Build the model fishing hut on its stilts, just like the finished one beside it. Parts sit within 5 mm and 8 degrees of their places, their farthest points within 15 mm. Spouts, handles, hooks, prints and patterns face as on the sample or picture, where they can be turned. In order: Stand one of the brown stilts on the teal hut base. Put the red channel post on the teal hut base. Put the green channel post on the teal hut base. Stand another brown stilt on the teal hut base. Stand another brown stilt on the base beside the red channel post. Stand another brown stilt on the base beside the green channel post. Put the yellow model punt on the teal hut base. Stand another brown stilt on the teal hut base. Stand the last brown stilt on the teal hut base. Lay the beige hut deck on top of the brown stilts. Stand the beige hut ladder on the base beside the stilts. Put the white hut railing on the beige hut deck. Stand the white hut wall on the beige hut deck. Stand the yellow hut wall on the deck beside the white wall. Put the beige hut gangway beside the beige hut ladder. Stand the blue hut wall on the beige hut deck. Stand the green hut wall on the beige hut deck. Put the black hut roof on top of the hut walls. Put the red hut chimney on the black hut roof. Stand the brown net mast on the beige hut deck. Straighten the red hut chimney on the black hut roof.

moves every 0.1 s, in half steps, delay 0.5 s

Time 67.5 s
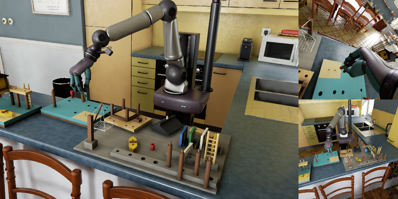C521 R428586498500600500427500431004t515536624i524553625m506556626r490542556l478542551e519504555

R502504501
hold
hold
hold
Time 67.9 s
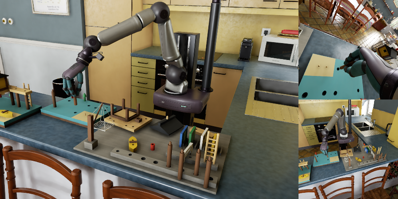C521 R421593503500600500427500431004t515535624i524553625m507557626r490543556l478542551e513506555

hold
hold
hold
R503500500
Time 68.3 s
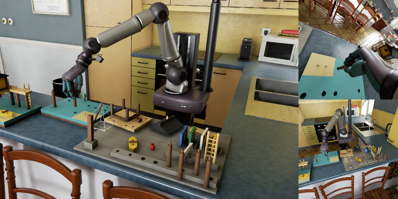C521 R421594503500600500427500431004t515535624i524553625m507557626r490543556l478542551e513506555

hold
hold
Rt500511497m499491496
hold
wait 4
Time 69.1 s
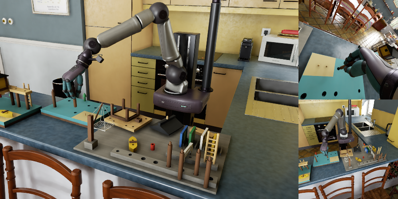C521 R421594503500600500427500431004t515535624i524553625m507557626r490543556l478542551e513506554

R502510501499500502500
R502520501499500504500
R503528503
R503526503
R503522503
R500518503
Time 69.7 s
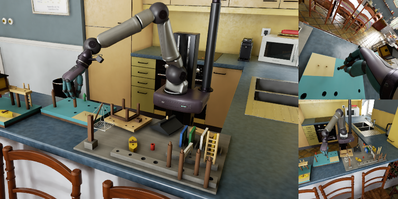C521 R421594503500600500427500431004t515536624i524553625m506556626r490543556l478542551e513506554

R500514503
R502514501
R502512501e496504492
R502510501
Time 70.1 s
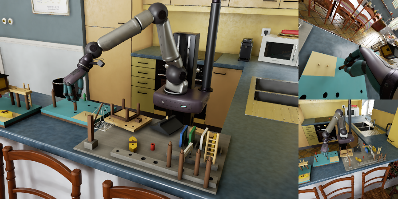C521 R421598503498600500427498431004t515536624i524553625m506556626r490543556l478542551e512506554

R502506501
Rt501513496m499490495
Rt501515495m499489495
Rt501516494i499495498m499489494
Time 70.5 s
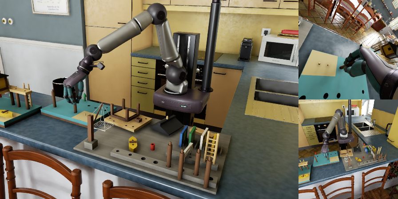C521 R421601503498600500427498431004t515536624i524553625m506556626r490543556l478542551e511507554

hold
hold
R502500501t501508498i499498500m500494498
R502496501t500499500i500501500m501500500
Rt500497500i500503500m500502500
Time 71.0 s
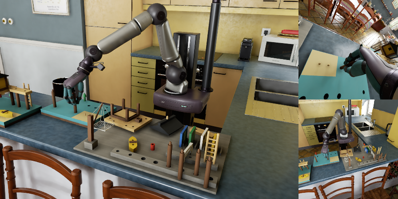C521 R421602503498600500427498431003t515536624i524553625m505556626r490543556l478542551e511507553

R500494503t500496500i500505500m500504500
R502482504t500495500i501509500m500505499r500499502l500499501
R502468504t500495500i500508500r500500504l501497503
R502450504t501498500i500505500m501502500r500499504l500498505
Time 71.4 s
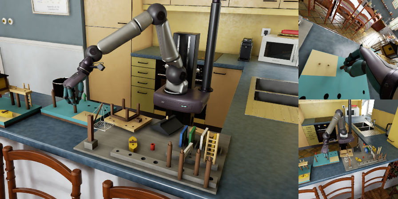C521 R421602503498600500427498431003t514536624i524553625m505557626r490543556l478542551e511507553

R502442504t501500500r500497504
R502442504r500497504l500500503
R502454504t500505501i500496501m501495500r500499506l501500504
R500470503
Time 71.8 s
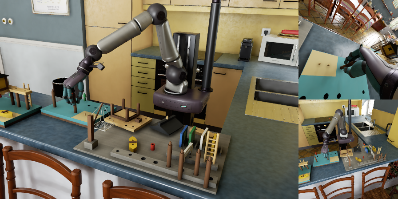C521 R421600503498600500427498431014t514531624i524559625m505562625r490542557l478541552e512506554

R502482501i500495500m500494500
R502492501t500506500i500493500m500494500l500500501
Rt500506500i500493500m500494500
R502500501t500506499i499493499m500494499
